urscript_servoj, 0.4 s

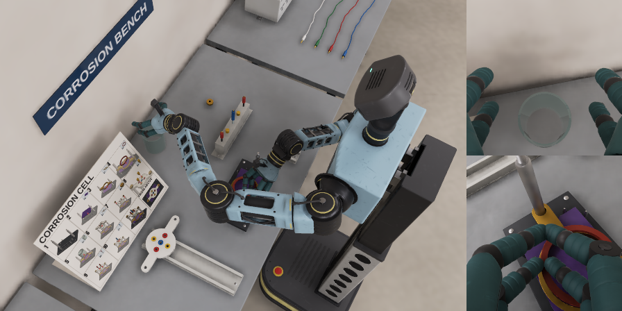R joints 7 10 -55 117 25 -63 88, 326 148 944, 22 73 -65, 90 -41 -16, 0, tips 19 -3 130, 19 6 130, -19 7 131, -19 -8 131. L joints 77 27 -89 68 -144 41 -31, 746 137 1033, 81 -10 -57, -12 -99 0, 92, tips 19 54 131, 19 -54 131, -19 -54 131, -19 54 131. Torso joints 781. Base. Camera 49 750 2329, 25 -43 -87, -84 -54 3
servoj([0.1305, 0.1804, -0.9592, 2.0354, 0.4297, -1.1075, 1.5342]) # right
rq_move(255) # right
set_thumb([0.019, -0.003, 0.130]) # right
set_index([0.019, 0.006, 0.130]) # right
set_middle([-0.019, 0.007, 0.131]) # right
set_ring([-0.019, -0.008, 0.131]) # right
servoj([1.3480, 0.4685, -1.5609, 1.1791, -2.5177, 0.7083, -0.5426]) # left
rq_move(45) # left
set_thumb([0.019, 0.054, 0.131]) # left
set_index([0.019, -0.054, 0.131]) # left
set_middle([-0.019, -0.054, 0.131]) # left
set_ring([-0.019, 0.054, 0.131]) # left
set_torso([0.781])
set_base([0.000, 0.000, 0.0000])

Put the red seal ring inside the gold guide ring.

servoj([0.1035, 0.1974, -0.9646, 2.0308, 0.4053, -1.0555, 1.5263]) # right
set_thumb([0.019, 0.020, 0.114]) # right
set_index([0.019, -0.028, 0.104]) # right
set_middle([-0.019, -0.030, 0.103]) # right
set_ring([-0.019, 0.029, 0.104]) # right
rq_move(44) # left
set_base([0.000, 0.000, 0.0001])
